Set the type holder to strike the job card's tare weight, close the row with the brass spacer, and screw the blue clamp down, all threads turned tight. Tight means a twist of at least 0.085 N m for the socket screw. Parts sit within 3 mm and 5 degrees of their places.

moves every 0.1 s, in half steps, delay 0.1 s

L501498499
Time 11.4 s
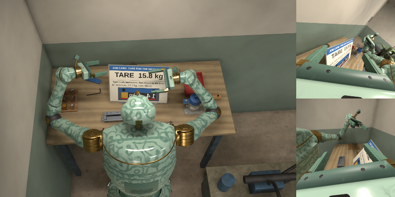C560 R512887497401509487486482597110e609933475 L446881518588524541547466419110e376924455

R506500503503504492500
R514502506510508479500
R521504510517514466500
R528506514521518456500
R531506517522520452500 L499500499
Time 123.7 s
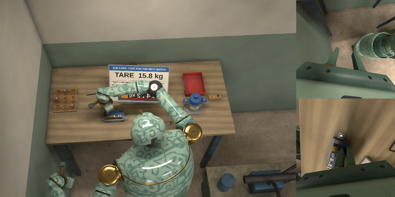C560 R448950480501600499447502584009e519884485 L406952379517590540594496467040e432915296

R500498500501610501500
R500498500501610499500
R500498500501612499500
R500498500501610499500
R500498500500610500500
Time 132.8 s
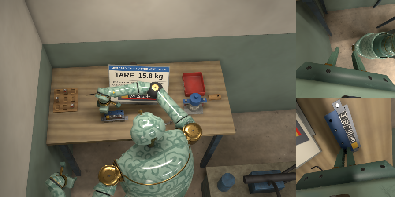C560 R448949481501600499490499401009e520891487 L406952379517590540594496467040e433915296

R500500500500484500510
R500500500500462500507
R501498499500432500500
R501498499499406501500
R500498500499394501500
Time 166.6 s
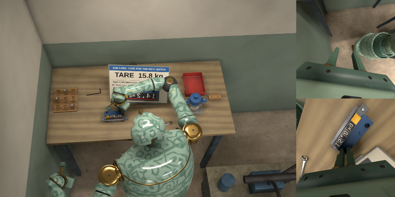C560 R470949482500600500424500565008e540895499 L406952379517590540594496467040e432915296

R499504499500614500500e499532501
R499504499500612500500
R499504499500612500500
R499504499500612500500
R499504499500612500500e497534497
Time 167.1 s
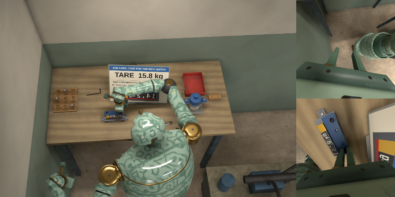C560 R470949482501600500516500599008e540901499 L406952379517590540594496467040e432915296

R499504499500612500500
R499504499500614500500
R500504500500612500500
R500504500500612500500e499516499
R500504500500612500500e500506500
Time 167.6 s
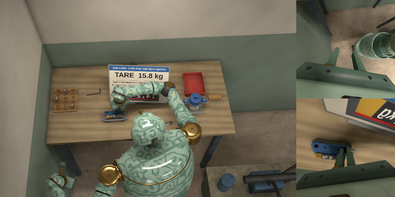C560 R470949482501600499593500537008e539908498 L406952379517590540594496467040e433915296

R500504500501612499500e500504500
R500504500501612499500e499504499
R500504500500612500500e500504500
R500504500500612500500e501502501
R500504500501612499500e500500500
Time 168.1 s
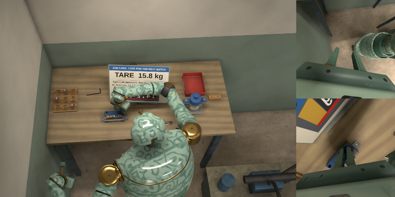C560 R470949482500600499580499441008e539909498 L406952379517590540594496467040e432915296

R500504500501612499500
R500504500500614500500
R500504500500606500500
R500504500500566500500
R500504500500526500500
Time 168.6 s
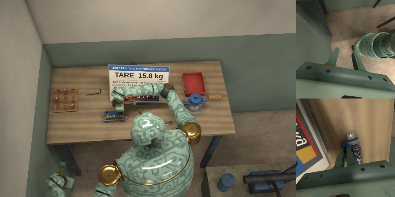C560 R470949482501600499493500400008e538912498 L406952379517590540594496467040e433915296

hold
hold
R500504500500484500510
R500504500500464500507
R500502500500432500500
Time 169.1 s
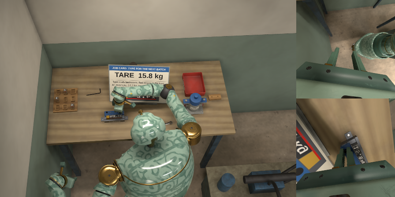C560 R470949482501600499486500401016e538912498 L406952379517590540594496467040e432915296

R501498499499406501500
R501498499499392501500
R500498500500390500500
R500498500500390500500
R501498499499390501500
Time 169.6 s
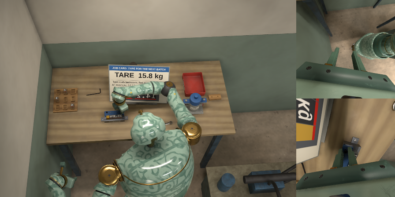C560 R470950482501600500563499423015e539906499 L406952379517590540594496467040e432915296

R503498500499388501500
R501498501500390500500
R500498500500390500500
R500498497499390501500
R501498499499390501500
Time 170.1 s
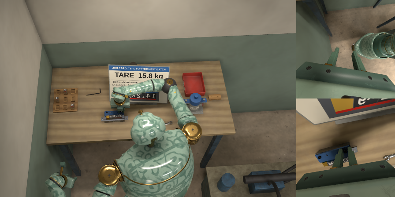C560 R470949482501600500597499523015e540897499 L406952379517590540594496467040e433915296

R501498501499388501500
R500498500500388500500
R500498500500388500500
R500498500499390501500
R500498500499390501500e501486499
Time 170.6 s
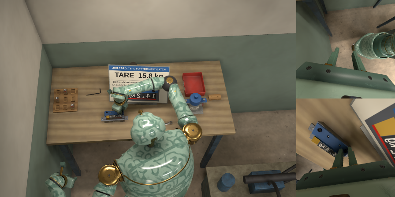C560 R470949482501600500540500592015e540892499 L406952379517590540594496467040e432915296

R501498499499390501500
R501498499499388501500
R500498500500390500500
R500498500500390500500
R501498499499390501500
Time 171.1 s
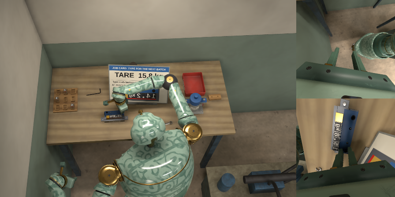C560 R470949482501600499443501582015e540887498 L406952379517590540594496467040e432915296

R501498499499388501500
R501498499500388500500
R500498500500388500500
R500498500499390501500
R500500500499390501500
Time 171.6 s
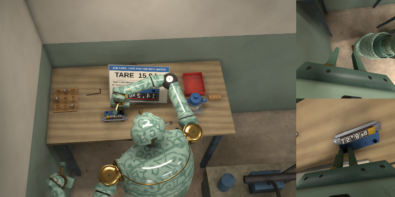C560 R470949482501600500400501494015e540883497 L406952379517590540594496467040e433915296

R501498499500390500500
R501498499500396500500
R501506499500434500500
R500512500500476500500
hold
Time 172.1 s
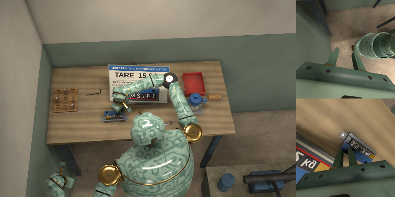C560 R470949482501600499442500419015e540881496 L406952379517590540594496467040e433915296

R500504500
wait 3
R500500500
R499494501
R499494501500500503500
R500496500500504503485
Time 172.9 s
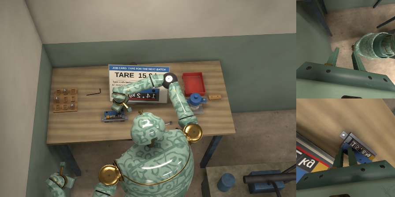C560 R470949482500600500444500417015e540881496 L406952379517590540594496467040e432915296

R501498499500516500500e503506503
R501498499500534500500
R501498499500566500500
R501498499500596500500
R501498499499610499500
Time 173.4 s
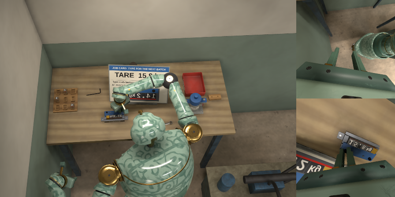C560 R470949482500600500418500443009e540882497 L406952380517590540594496467040e433915296

R501498499499610499500
R501498499500610500500
R501498499500612500500
R499498499500612500500e501520504
R499500499500612500500
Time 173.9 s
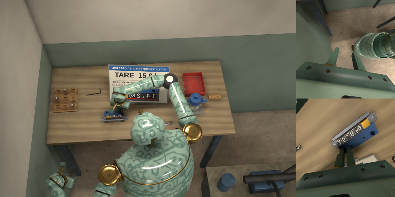C560 R470949482500600500408500540009e540885497 L406952380517590540594496467040e433915296

R499500499500610500500
R499500499500610500500
R499500499500612500500
R499500499499610501500
R499500499500612500500
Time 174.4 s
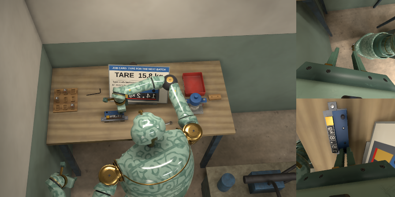C560 R470949482501600500487500599009e540889498 L406952380517590539594496467040e432915296

R499500499500610500500
R500500500500610500500
R499500501501612501500e501528504
R499500501500612500500
R499500501500610500500
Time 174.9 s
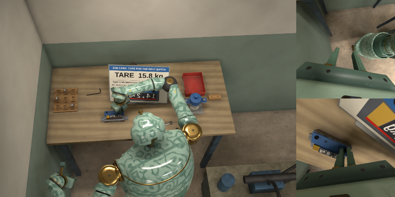C560 R470949482500600499584500555009e540896499 L406952379517590540594496467040e433915296

R499500501500610500500
R500500500501612501500
R500500500500612500500
R500500500500610500500
R500500500500612500500
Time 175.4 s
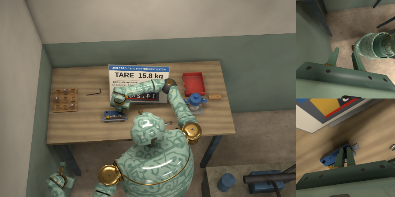C560 R470949482500600499594500467009e540901499 L406952379517590540594496467040e433915296

R500500500500610500500
R500500500500610500500e496532496
R500500500499612499500
R500500500499610499500
R501500499500602500500
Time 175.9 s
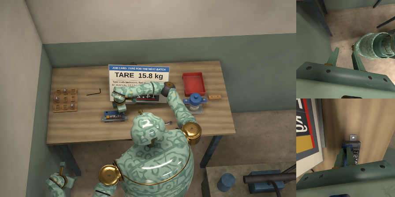C560 R470949482500600499521499402009e539908499 L406952379517590540594496467040e432915296

R501500499500566500500
hold
R501500499500504500500
hold
hold
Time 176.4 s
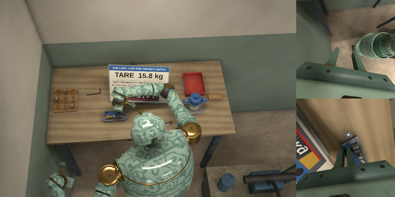C560 R470949482500600500481500402009e539911498 L406952379517590540594496467040e432915296

R501500499500484500510
R501500499500464500507
R500498500500432500500
R500498500500404500500
R500498500500392500500
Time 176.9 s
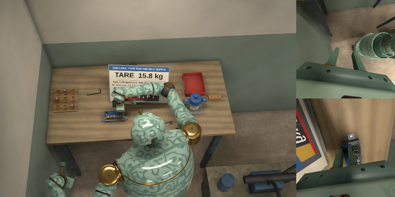C560 R470950482500600500517500402016e539909498 L406952379517590540594496467040e432915296

R501498499500388500500
R501498499499390501500e503480503
R501498501499390501500
R501498501500390500500
R500498500501390501500
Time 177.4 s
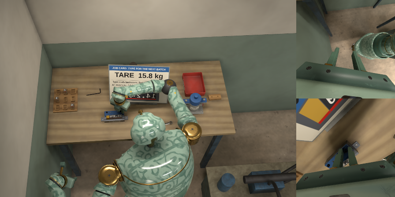C560 R470949482500600499593500463016e540902499 L406952380517590539594496467040e433915296

R500498500501388501500
R501500499500390500500
R501500499500390500500
R500498500500388500500
R500498500500388500500
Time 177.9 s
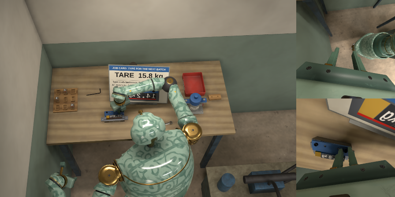C560 R470950482500600500580500560016e540895499 L406952379517590540594496467040e433915296

R500498500499388501500
R500498500499390501500e506488500
R503498500500390500500
R501498499501388501500
R500498500501390501500
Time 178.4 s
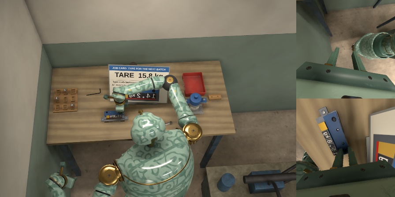C560 R470949482500600500480500598016e541889498 L406952379517590540594496467040e433915296

R500500500500388500500
R500500500500390500500
R501498499500390500500
R501498499500390500500
R500498500500388500500
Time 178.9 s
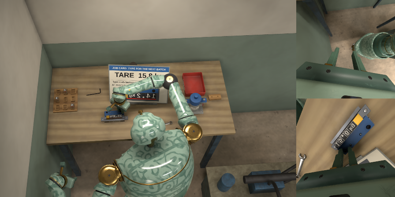C560 R470949482500600500406500535016e540885497 L406952379517590540594496467040e432915296

R500498500500388500500
R500498500500388500500
R501500499500390500500
R500498500500388500500
R501498499500396500500
